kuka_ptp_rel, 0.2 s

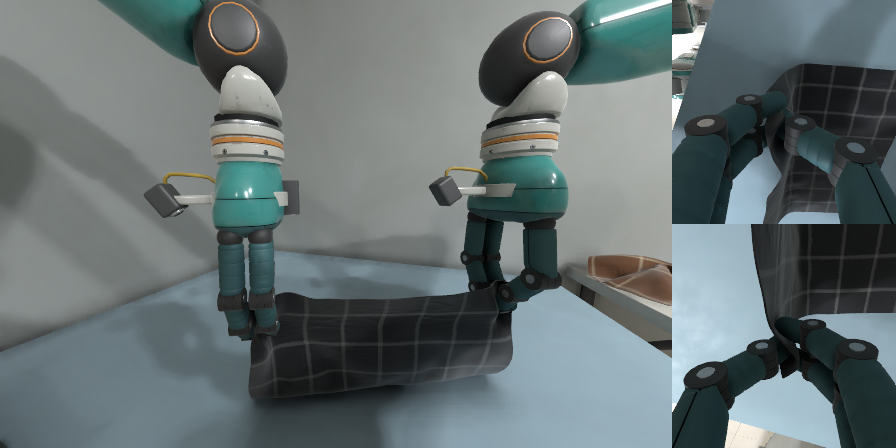R joints 104 77 -80 126 96 -81 69, 405 -206 83, -1 -1 -100, 100 4 -1, 0, tips 0 -1 143, 12 2 147, -12 3 147. L joints 138 46 -115 115 -69 54 85, 405 48 75, 0 -1 -100, 100 3 0, 0, tips 0 -3 143, 12 -6 148, -12 -5 147. Torso joints 424. Base. Head -5 8. Camera 194 -8 197, 99 -9 -14, -9 -100 0

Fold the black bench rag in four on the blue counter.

R: PTP_REL {A1 1.01, A2 -1.45, A3 -1.64, A4 -4.40, A5 0.39, A6 0.49, A7 -3.65}
L: PTP_REL {A1 -1.41, A2 -0.43, A3 0.28, A4 -3.56, A5 0.81, A6 0.99, A7 -3.06}
